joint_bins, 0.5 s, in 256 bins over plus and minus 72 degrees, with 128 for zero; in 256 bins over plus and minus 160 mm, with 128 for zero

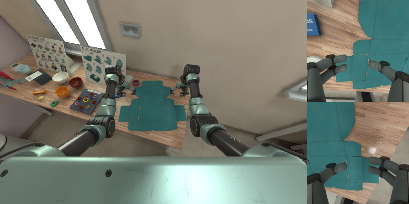R joints 35 -2 69 8 -103 93, 593 -180 105, 0 17 -99, 0 -99 -17, 44, tips 0 -31 129, 12 30 130, -12 30 130. L joints 34 -1 70 9 -103 93, 590 189 106, 1 -17 -98, 0 -98 17, 44, tips 0 31 129, 12 -30 130, -12 -30 130. Torso joints 740. Base. Head 0 57. Camera 124 0 738, 54 0 -84, 0 -100 0

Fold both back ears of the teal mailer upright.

127 126 114 126 143 127 89 128 128 128 128 128 128 128 128 128 127 126 114 126 143 126 90 128 128 128 128 128 128 128 128 128 128 128 128 128 128 128
